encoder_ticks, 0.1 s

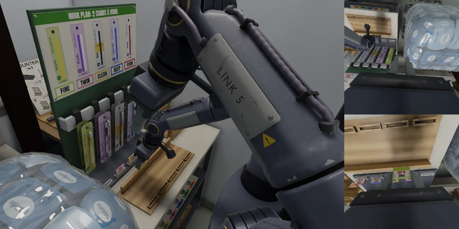R joints -70 66 -57 97 40 38 2, 489 29 107, 30 -1 -95, -1 100 -1, 49. L joints -50 -17 -13 90 -34 97 26, 327 251 485, 40 0 -92, 0 100 0, 17. Torso joints 457. Base. Camera 124 518 721, 39 -75 -54, -86 -50 8
1251,2794,1401,3149,2502,2478,2072,49,1477,1851,1898,3075,1663,3147,2343,17,457,0,0,2048

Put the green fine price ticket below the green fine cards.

1273,2866,1395,3005,2504,2553,2137,43,1477,1851,1898,3073,1664,3147,2343,17,457,0,0,2048
